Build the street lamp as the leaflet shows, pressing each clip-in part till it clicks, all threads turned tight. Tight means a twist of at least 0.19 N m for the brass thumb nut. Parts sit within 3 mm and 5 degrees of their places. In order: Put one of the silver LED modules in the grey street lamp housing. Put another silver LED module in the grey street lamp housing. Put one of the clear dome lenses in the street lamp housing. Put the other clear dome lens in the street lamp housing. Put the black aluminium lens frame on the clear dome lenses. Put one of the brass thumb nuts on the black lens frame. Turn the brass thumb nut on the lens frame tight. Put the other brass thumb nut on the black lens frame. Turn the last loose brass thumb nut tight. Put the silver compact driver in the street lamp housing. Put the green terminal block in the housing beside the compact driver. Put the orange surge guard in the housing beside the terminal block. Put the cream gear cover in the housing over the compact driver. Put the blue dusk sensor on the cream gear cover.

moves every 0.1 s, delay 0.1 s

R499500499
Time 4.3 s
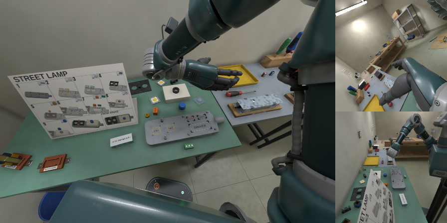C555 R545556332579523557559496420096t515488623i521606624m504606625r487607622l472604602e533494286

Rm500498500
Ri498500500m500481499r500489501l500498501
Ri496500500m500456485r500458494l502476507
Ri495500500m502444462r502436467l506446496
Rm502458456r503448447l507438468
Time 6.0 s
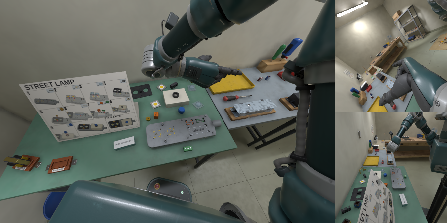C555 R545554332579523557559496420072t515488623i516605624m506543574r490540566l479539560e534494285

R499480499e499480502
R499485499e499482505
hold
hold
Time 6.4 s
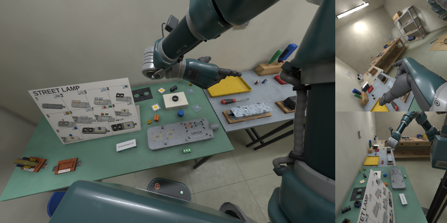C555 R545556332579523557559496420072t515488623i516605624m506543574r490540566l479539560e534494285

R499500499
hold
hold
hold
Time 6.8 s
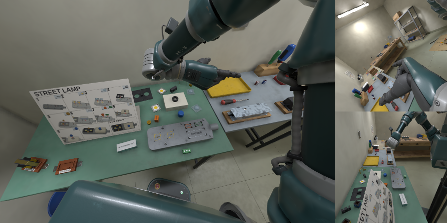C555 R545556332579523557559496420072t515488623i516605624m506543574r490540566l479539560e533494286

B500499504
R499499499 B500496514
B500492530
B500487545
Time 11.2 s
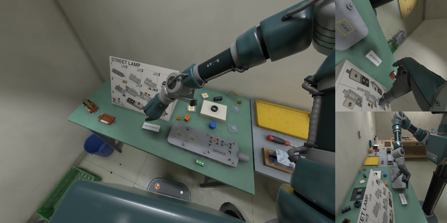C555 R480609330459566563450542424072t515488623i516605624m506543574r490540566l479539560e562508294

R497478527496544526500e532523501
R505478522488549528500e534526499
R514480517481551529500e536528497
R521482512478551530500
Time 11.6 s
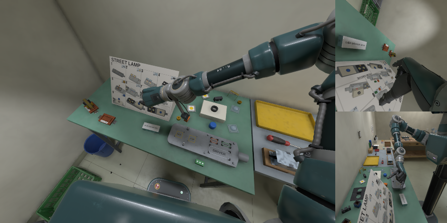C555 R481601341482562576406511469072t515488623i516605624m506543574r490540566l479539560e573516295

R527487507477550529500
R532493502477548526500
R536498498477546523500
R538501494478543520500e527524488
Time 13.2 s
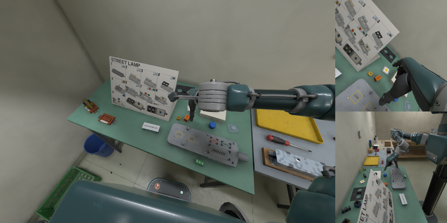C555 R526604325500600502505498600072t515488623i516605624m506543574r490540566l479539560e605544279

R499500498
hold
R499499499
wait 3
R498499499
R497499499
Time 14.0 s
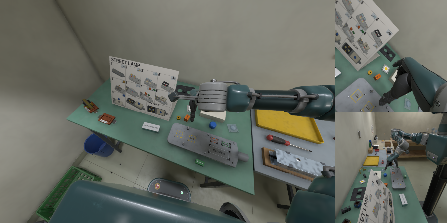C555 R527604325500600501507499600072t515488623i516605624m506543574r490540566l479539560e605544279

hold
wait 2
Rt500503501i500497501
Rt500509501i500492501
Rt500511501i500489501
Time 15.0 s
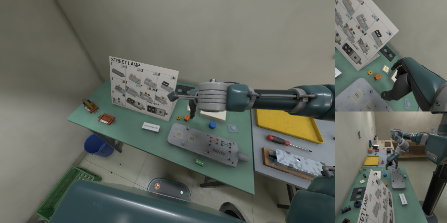C555 R526603325500600501507499600049t515502624i515589624m506543574r490540566l479539560e605544280

Rt500502494i500498494
Rt500502495i500500499
Rt498501498i500499498
Rt499502497
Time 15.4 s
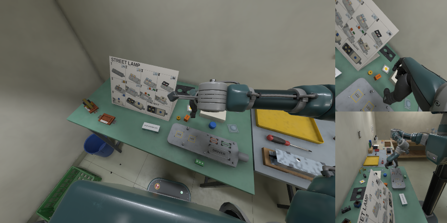C555 R526603325500600501507499600037t516511614i515582613m506543574r490540566l479539560e605544280

Rt500501498
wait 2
R502504506
R505510514
R510517524
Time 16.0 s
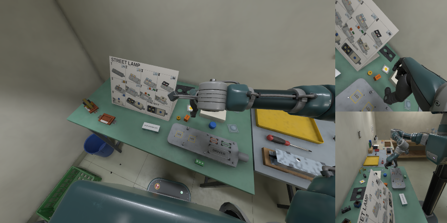C555 R527604326500600501507499600035t515512611i515581612m506543574r490540566l479539560e605544280

R513522531
R516526536e502513499
R516529537e499512502
R515531537
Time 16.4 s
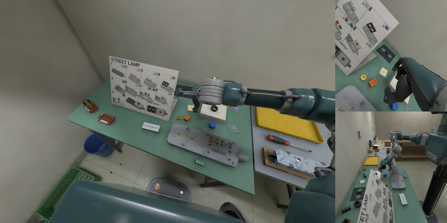C555 R533613339500600500507500600035t515512611i515581612m506543574r490540566l479539560e605549279

R514534536
R514536533
R513537529
R509536522e492517507
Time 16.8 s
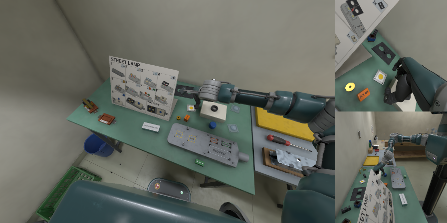C555 R539627353500600500507500600035t515512611i515581612m506543574r490540566l479539560e603555282

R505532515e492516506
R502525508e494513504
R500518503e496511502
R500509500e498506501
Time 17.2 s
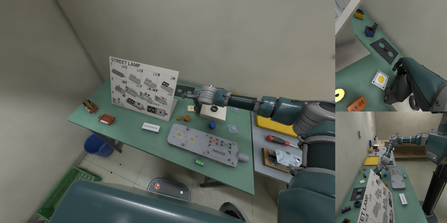C555 R541640359500600501506499600035t515512611i515581612m506543574r490540566l479539560e600562284

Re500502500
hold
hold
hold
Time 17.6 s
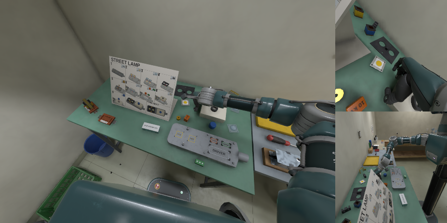C555 R541641359500600501507499600035t515512611i515581612m506543574r490540566l479539560e600563284

hold
R493499507
R488499514500498500500
R487499514500491500500
R492499508500484500500
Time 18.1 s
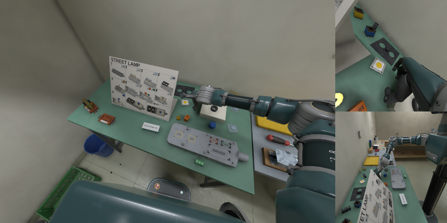C555 R539641362500600501506499600035t515512611i515581612m506543574r490540566l479539560e598564287

R496499503501480500500
R498499502501479500500e502489500
R496499503500479500500
R496499504500479500500
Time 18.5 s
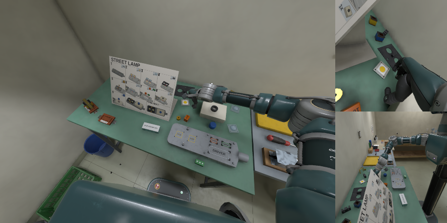C555 R537641365500600501481499598035t515512611i515581612m506543574r490540566l479539560e598561287

R495500503500479500500
R496500503500479499500
R496498504501479499500
R496499504501479500500
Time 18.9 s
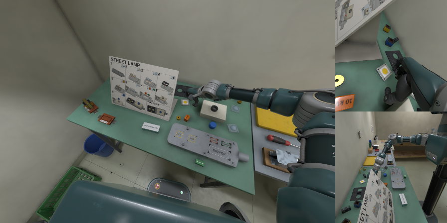C555 R536641366500600500454500589035t515512611i515581612m506543574r490540566l479539560e596557288

R496500503500480500500
R496500502500479500500
R496499502500479500500
R496500502500479500500
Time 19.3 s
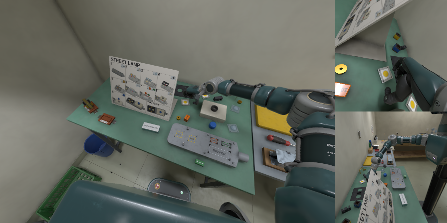C555 R535641368499600501431499572035t515512611i515581612m506543574r490540566l479539560e595560289

R496500502500479499500
R496500502500479499500
R496500503500479500500
R496500503500479500500
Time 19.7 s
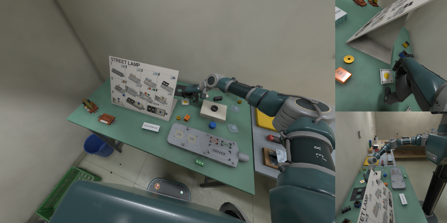C555 R533641369499600500413499549035t515512611i515581612m506543574r490540566l479539560e592568290

R496500503500479500500e478506512
R495499503501479499500e475505515
R496499503501479499500e473504515
R495500503500480499500
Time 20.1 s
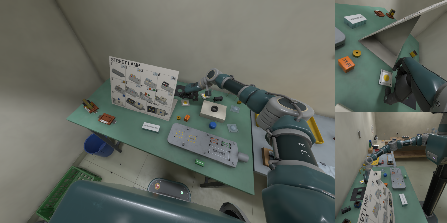C555 R532641371499600500403499522035t515512611i515581612m506543574r490540566l479539560e584572295

R494500505500485500500
R492500507500491500500
R494499505500496500500
hold
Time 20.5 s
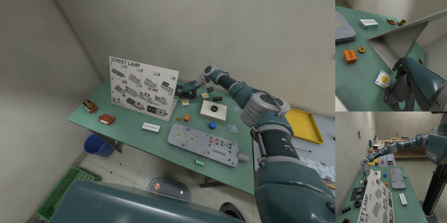C555 R530641374498600500400498501035t515512611i515581612m506543574r490540566l479539560e573573300

hold
hold
hold
hold
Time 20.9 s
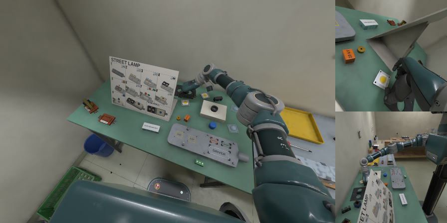C555 R530641374498600500400498500035t515512611i515581612m506543574r490540566l479539560e571573301

R499500498
R499502497
R499504496
R499505496
R498505496500500499500
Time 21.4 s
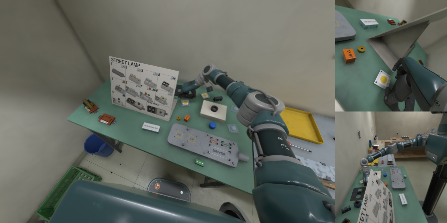C555 R530642374499600500400499500035t515512611i515581612m506543574r490540566l479539560e572574301

R498505497
R498505497
R499505497
R499505497
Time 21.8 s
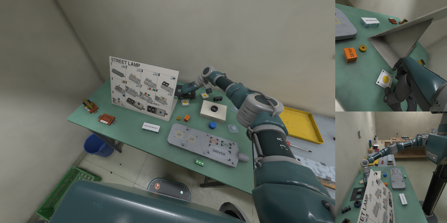C555 R530644373499600500400499500035t515512611i515581612m506543574r490540566l479539560e572575300

R499505497
R499505497
R498506497
R499506498
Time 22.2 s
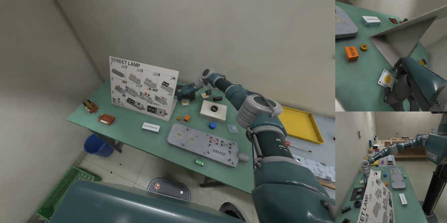C555 R530647372499600500400499500035t515512611i515581612m506543574r490540566l479539560e572576300

R499505498
R499505498
R499505498
R499506499
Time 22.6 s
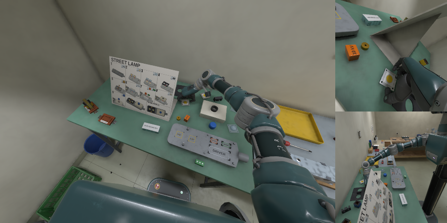C555 R530649372499600500400499500035t515512611i515581612m506543574r490540566l479539560e571578300

R499505499
R499505498
R499503498
R499503499
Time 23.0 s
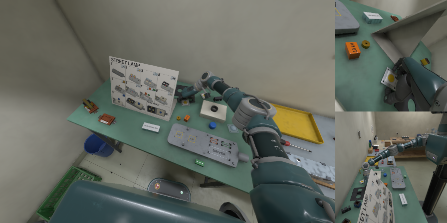C555 R530652372499600500400499500035t515512611i515582612m506543574r490540566l479539560e570579300

R499502499
R498503498500499499500
R499499498500500500500
R499499498500500500500
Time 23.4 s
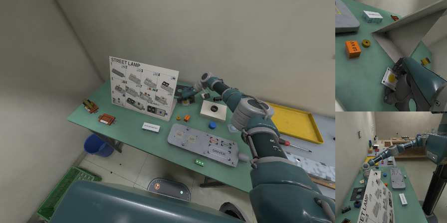C555 R530653372499600500400499500035t515512611i515581612m506543574r490540566l479539560e569579300

hold
hold
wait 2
R498499499t500503500i500497499
Rt500512499i501488498m500500498r500501498l500501498
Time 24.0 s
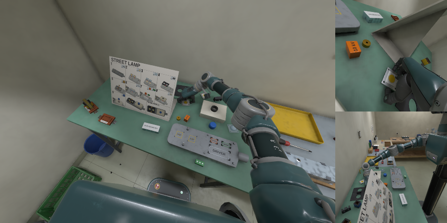C555 R530652372499600500400499500035t515512611i515581612m506543574r490540566l479539560e569579300

R498500499t502520496i503480494m500500497r500500497l501500497
Rt502522495i503479494m500500497r500500497l501500497
R499500498i503480493m500500497r500500497l501501497
Rt502520495i503481494m500500497r500500497l501501498
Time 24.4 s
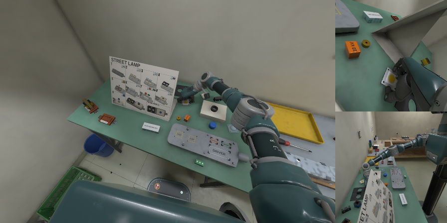C555 R529652372499600500400499500030t515516611i515577611m506543571r490540563l479539557e569579300

Rt502518495i503482494m500500497r500500497l500500498
Rt502519495m500500497r500500497l500500498
hold
Rt501520495i503481493m501500497r500501497l500501498
hold
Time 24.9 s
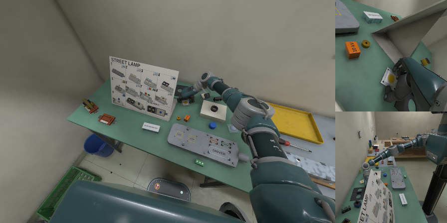C555 R530652372499600500400499500030t516516611i516577611m506544567r490540559l479540554e569579300

R499501498m500500497r500501498l500501498
R499493495
R498485491500502499500
R497480486500508500500m500501499r500501499l500501499
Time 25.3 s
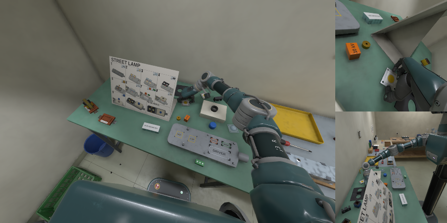C555 R529651371499600500400499500029t516516611i516577611m506544564r490541557l478541551e570579299

R495481482500515500500
R495484480500520500500
R494486480500521500500r499502499e534485482
R493489479499521501500e528483485
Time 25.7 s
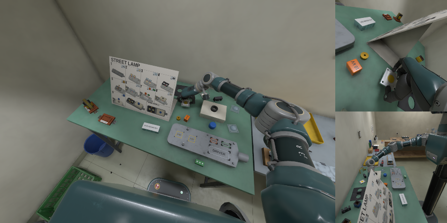C555 R528644365500600500402500521030t516516611i516577611m506544563r490542556l478542551e585575293

R493490478499521501500
R494491478499521501500
R494491478500520501500
R493493477499520501500
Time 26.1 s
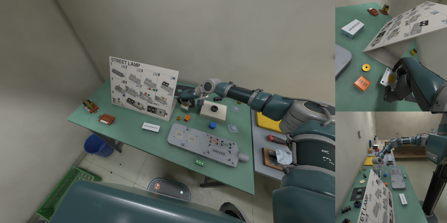C555 R526640356499600499412500548030t516516611i516577611m506545563r490543556l478542551e596567287

R493493477499521501500
R493494477499521501500
R493494476499521501500
R493495476499521501500
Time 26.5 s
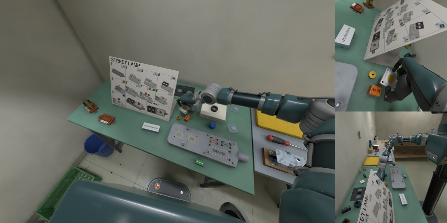C555 R524638347498600499429499570030t516516611i516577611m506545563r490543556l478542551e601559284

R494496477499521500500
R494496477499521500500
R494496477500521500500
R493496477500521501500
